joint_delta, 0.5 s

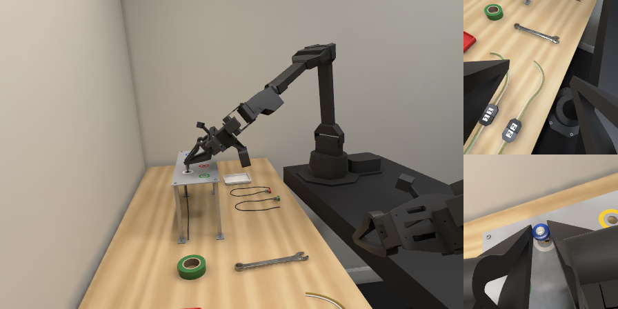R joints 28 9 107 -62 35 -97, 552 -327 192, 78 -16 -60, -19 -98 1, 16. L joints 42 -7 126 59 28 93, 316 131 190, 22 -74 -64, -98 -18 -13, 66. Camera 589 467 443, -18 -94 -29, -98 21 -5

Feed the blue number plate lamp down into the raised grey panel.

R501505504488496514495
